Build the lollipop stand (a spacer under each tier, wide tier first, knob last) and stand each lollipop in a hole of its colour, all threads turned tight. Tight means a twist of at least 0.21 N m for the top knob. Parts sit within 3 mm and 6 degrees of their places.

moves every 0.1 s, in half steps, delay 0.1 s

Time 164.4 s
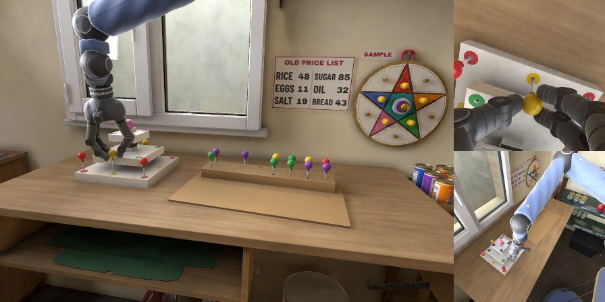C516 R414562463501598522400502493013t500482676i515518678m485516678e510437425

R496508497
R496508497
R499498498
R499496498
hold
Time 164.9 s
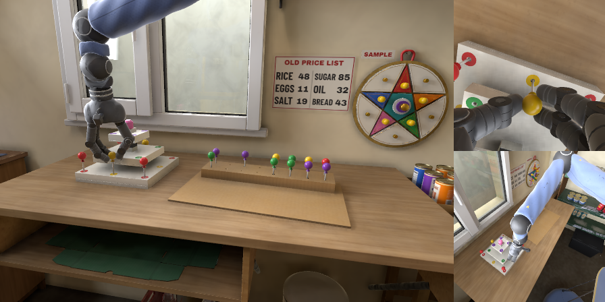C516 R414563462501598522400502493013t500482676i515518678m485516678e510438425

hold
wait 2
R497504499
R497510499
R499514498
R499518498t500506498i500495498m500496499
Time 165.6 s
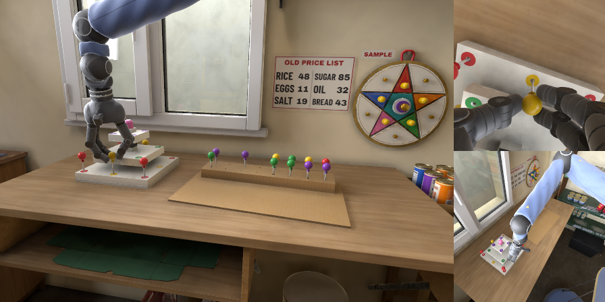C516 R413564462500597522400502493012t500482676i515517677m485515677e510438425

Rt500502499i500499499m500499500
Rt500499500i500501500m500501501
Rt500498500i500503500m500503501
Rt500498500i500504500m500505502
hold
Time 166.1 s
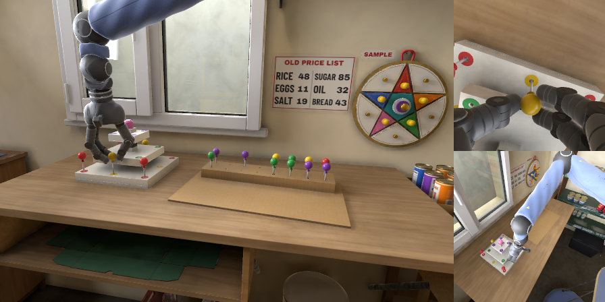C516 R413564463500597523400502492015t500479676i515518677m485515675e510439425

R501508497m500506503
R501488497m500507504
R505466497496502497500m500508505
R528452497496510497500m500506503
R557450492496518500500t500497500i500503501m500504501e546468464
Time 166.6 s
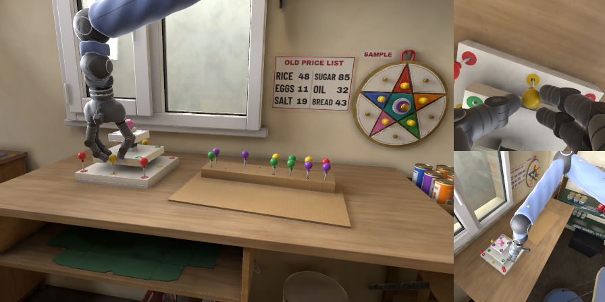C516 R414562463500597522400502493021t500478676i515521677m485521678e511438425

R585464489496524500500m500502499e569480452
R601480489494528501500t500497500m500501499e577492445
R608490490494530501500e580504442
R609494492494530501500e576502439
R607496493496530500500e572508439
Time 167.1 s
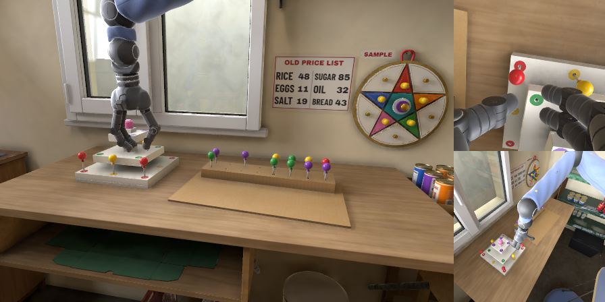C516 R437554460504598518401501515027t500475676i515524678m485524678e528433412

R605494494496530500500e569510438
R608496494494530501500e565514438
R608496499494530501500e562512438
R608498503496530500500e551492439
R608496508496530502500e540478443
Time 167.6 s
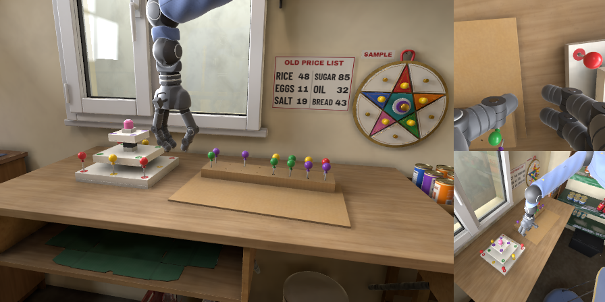C516 R467554459506599511409501542027t500475676i515524678m485524678e546434394

R606494512496528502500e539490445
R606494516496528502500e539508450
R608496520496530502500e534516457
R608496524496530502500e529518464
R604498526496528502500e524514469
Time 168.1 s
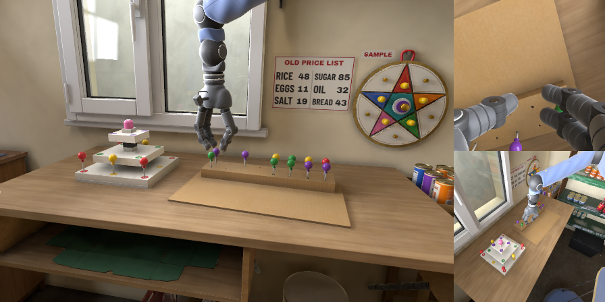C516 R496554463505600506424500565027t500474676i515524678m485524678e557433380

R604498529496528502500e519514476
R605496530499530503500e514516484
R605498530499530503500e511516487
R602500530499528503500e508518494
R595504529499528503500e504520503
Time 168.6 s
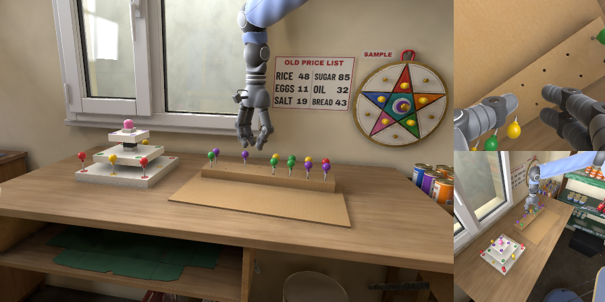C516 R525554471502600502444500583027t500474676i515524678m485524678e562436373

R572512520498522501500e501520506
R545516512500514500500e498518510
R519510506
R503500501502502499500
hold
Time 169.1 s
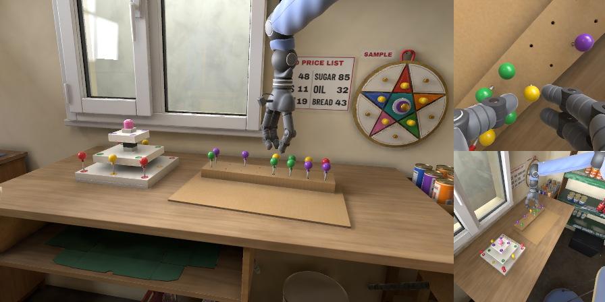C516 R542557476499600500459500591027t500475676i515524678m485524678e563439373

hold
R496514497
R495532496
R495540496
R496534497
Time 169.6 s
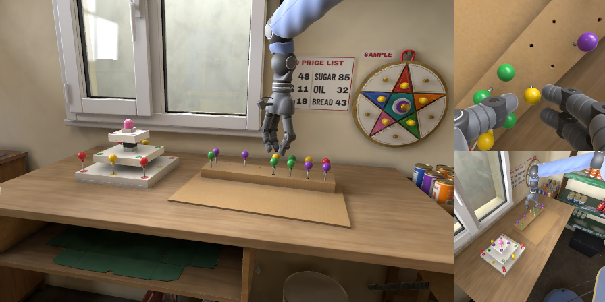C516 R542561476499600500459499591027t500475676i515524678m485524678e563441374

R497518499
hold
hold
Rt500503500i500496500m500496500
Rt500504500i500495500
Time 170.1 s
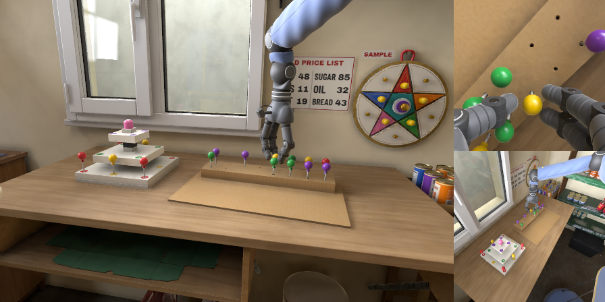C516 R542566476499600500459499591027t500475676i515524678m485524678e563444374

Rt500504500i500495500m500496500
Rt500504500i500495500m500496500
Rt500504500i500496500m500496500
Rt500504500m500496500
Rt500502499i500498499m500499499
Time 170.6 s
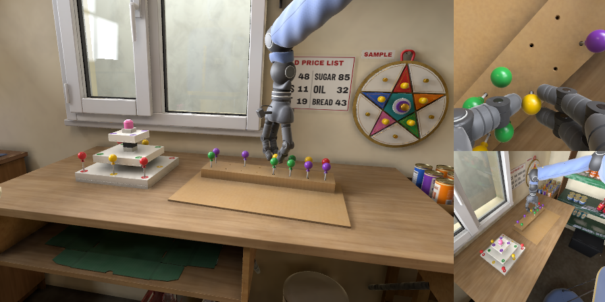C516 R542566476499600501459499591016t500480676i515518678m485519678e563444374

Rt500505498i500495498m500496498
R498494496t500508496i500493497m500494497
R499474498
R496452497t500508497i500493498m500493498e495480503
R488438495
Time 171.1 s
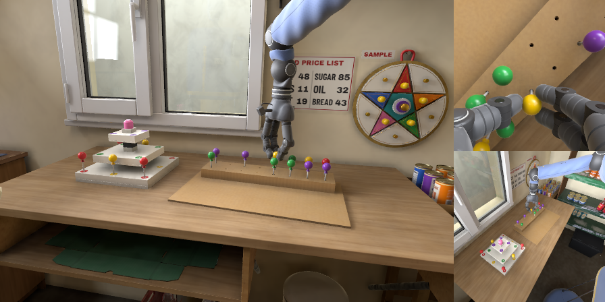C516 R542563476499600501459499591013t500481675i515516678m485518677e563443374

R474436489499502498500
R443446478499504498500
R415458468500504500500
R402466461498504501500e497486499
R399468459498506501500e495484503
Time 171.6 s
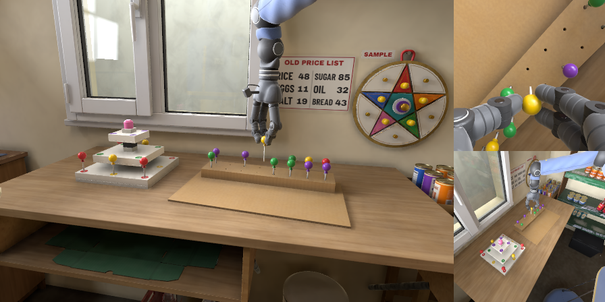C516 R529550470500600501461499592013t500481676i515516678m485518677e563437371

R395468461e487470509
R397472460498504501500e482460512
R398470462498504501500e481464515
R400470461498506501500e483478518
R398468466e481484524
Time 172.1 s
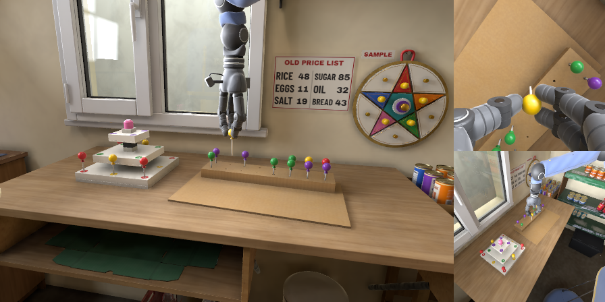C516 R502542460501600501465499594013t500481676i515516678m485518677e560428373

R395468470499504503500e477484528
R391468479499506503500e462466539
R392468485498506501500e448446543
R391466495498504501500e443454551
R392466501498504501500e446470552
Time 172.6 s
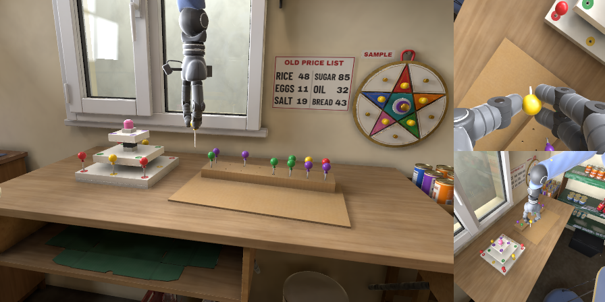C516 R475535454501600501470499595013t500481676i515516678m485518677e550418382

R394468509499504503500e445478554
R396468517499506503500e442482556
R399466527e434482558
R400468533500504500500e429484558
R402468541500506500500e426486557
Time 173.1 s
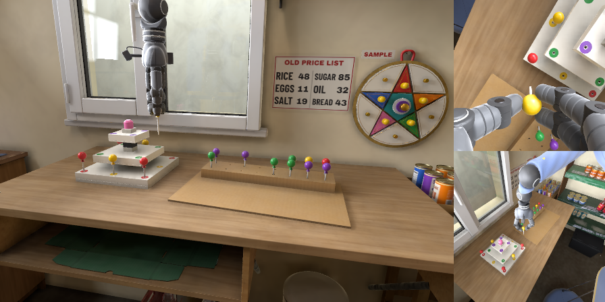C516 R447526459500600500474500597013t500481676i515516678m485518677e533410397

R404470545e424488554
R407470552501504502500e423490550
R410470557501504502500e420492550
R411468559503506501500e416488547
R411470559e402464537
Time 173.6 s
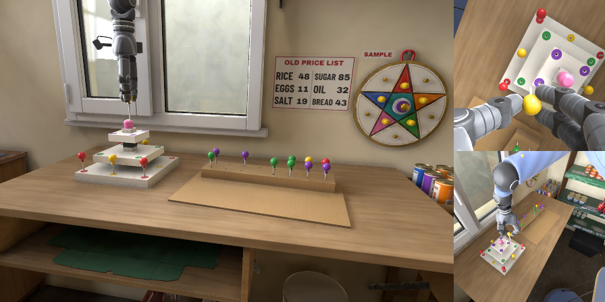C516 R423519473500600500478500598013t500481676i515516678m485518677e511405412

R411470559502504499500e399464531
R412474556500506500500e404484533
R421506551e421516540
R433540545503504501500e435538544
R453576532503504501500e457556543
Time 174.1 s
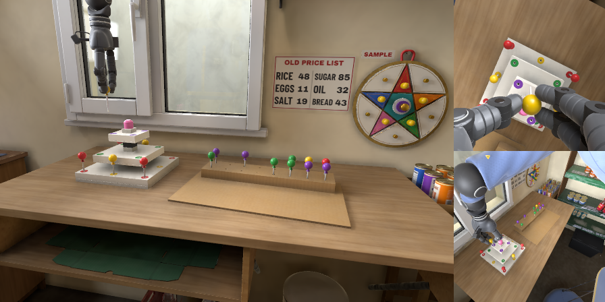C516 R400516488500600499482501598013t500481676i515516678m485518677e485400422

R471596518503506501500e477572542
R483606507503506501500e497590540
R489608501503504501500e498586535
R494606501502504499500
R495598498502504499500
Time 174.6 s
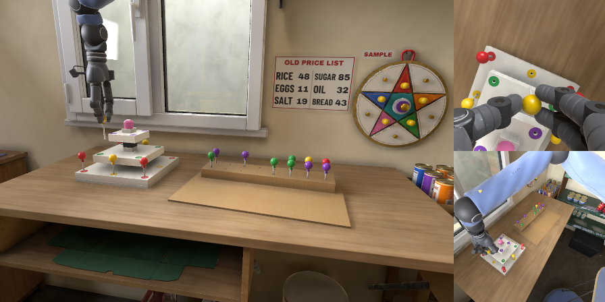C516 R394543493500600500487500599013t500481676i515516678m485518677e478418432

R496578497
R498554496501502502500e499540512
R498526496
R498506496
hold
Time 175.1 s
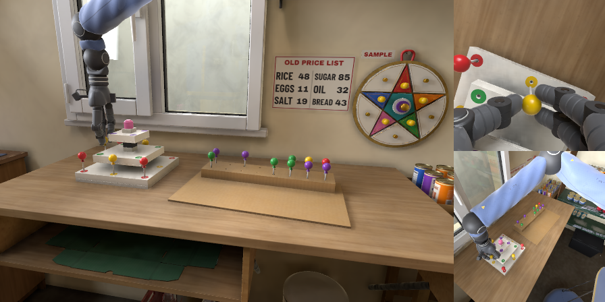C516 R394558493500600500489500599013t500481676i515516678m485518677e477430436

hold
hold
R495500498
R492502498
R490504498503500501500
R490504498
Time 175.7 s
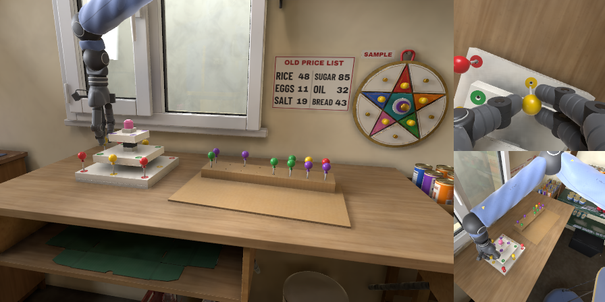C516 R394559493499600500489500599013t500481676i515516678m485518677e477430436

R493506499
R496506500
R497508499
R498508496
R498508496
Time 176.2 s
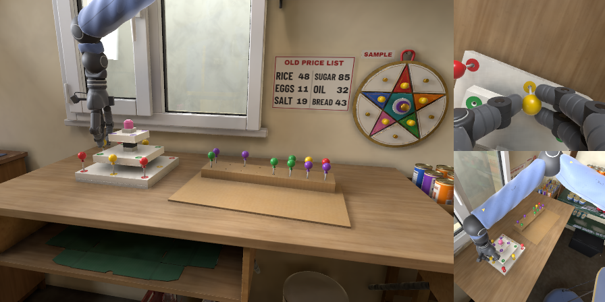C516 R392561493499600501489499599013t500481676i515516678m485518677e477432437

R497508499
R497510499
R496510497
R496510497
R497508499
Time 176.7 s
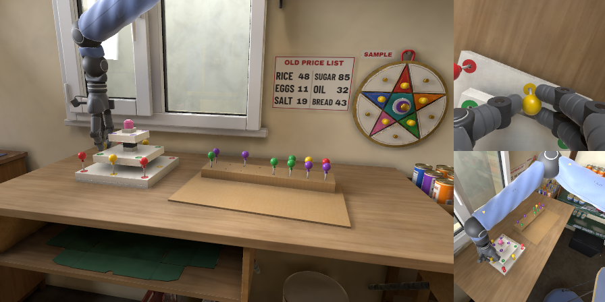C516 R392564493499600501489499599013t500481676i515516678m485518677e476434437

R499504498
hold
R497498499
R497498499
hold
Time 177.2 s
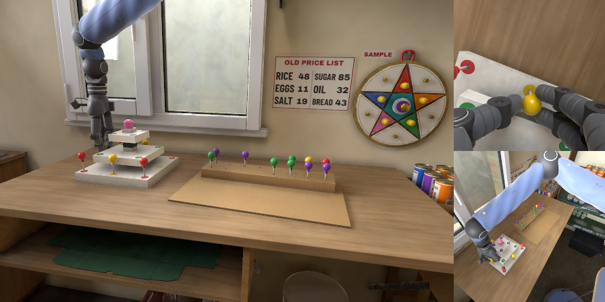C516 R392565493499600501489499599013t500481676i515516678m485518677e476435438

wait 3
Rt500504499i500496499m500496499
Rt500501500i500499500m500499500
Rt500499500i500501500m500501500
Rt500497500i500503500m500503500
Rm500503500
hold
Ri500503500
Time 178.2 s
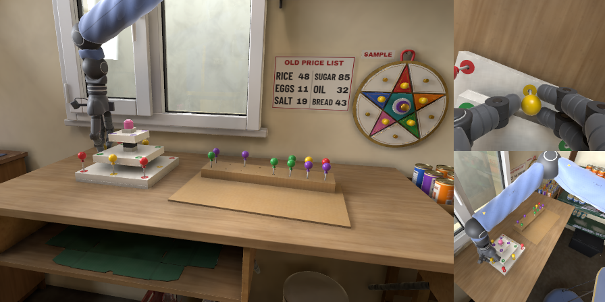C516 R392565493499600501489499599019t500478676i515519678m485520678e476435438

Rt500499500i500503500m500501500
R498486496i500503500m500501500
R499466498t500499501m500501500
R499442498t500499501m500501500
R501422497e505458488
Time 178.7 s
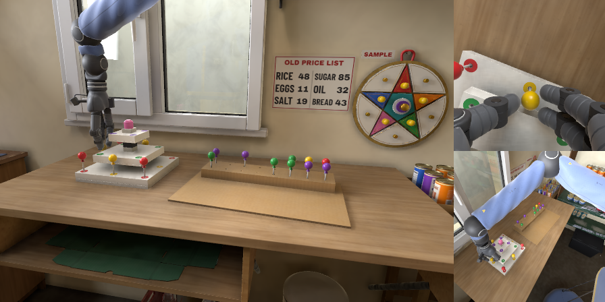C516 R393561493499600502489498599023t500477676i515522678m485522678e477433437

R509408495t500497500i500502500m500503500e508444482
R523400492500498500500e521440475
R540404486498496501500i500502500m500502500e539446470
R562418480e555454466
R582440475499498498500e568464462
